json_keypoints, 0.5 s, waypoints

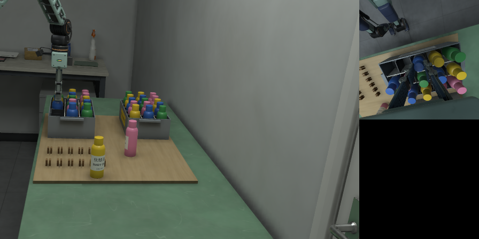R 368 269 150, 0 -1 -100, -1 100 -1, 28. Base. Camera 425 -1547 609, 24 93 -28, 97 -22 11
{"arm": {"points": [368.5, 270.4, 270.1, 368.8, 245.4, 150.3, 368.1, 293.3, 149.9]}, "base": [0.0, 0.0, 0.000]}

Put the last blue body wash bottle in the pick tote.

{"arm": {"points": [368.5, 270.5, 270.3, 368.9, 240.3, 150.6, 368.1, 298.4, 150.0]}, "base": [0.4, -0.3, 0.001]}
